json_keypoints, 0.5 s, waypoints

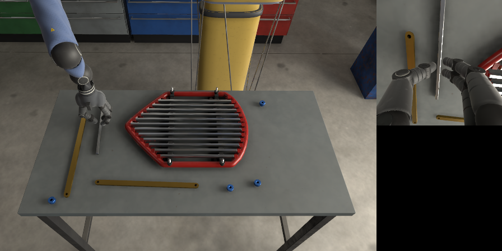R 528 -604 899, 0 0 -100, -8 100 0, 13, tips 0 -18 177, 15 17 178, -15 17 178. Base. Camera 1266 -232 1881, -59 1 -81, -1 100 1
{"arm": {"points": [527.9, -603.2, 1018.7, 529.4, -619.9, 898.7, 526.7, -587.4, 898.6], "thumb": [0.0, -18.3, 176.6], "index": [15.2, 17.0, 177.9], "middle": [-15.2, 16.6, 177.8]}, "base": [0.0, 0.0, 0.000]}

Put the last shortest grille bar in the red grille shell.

{"arm": {"points": [529.0, -603.6, 992.5, 530.3, -621.8, 872.6, 527.2, -586.2, 872.5], "thumb": [0.0, -19.9, 176.6], "index": [15.2, 18.6, 177.9], "middle": [-15.2, 18.2, 177.8]}}
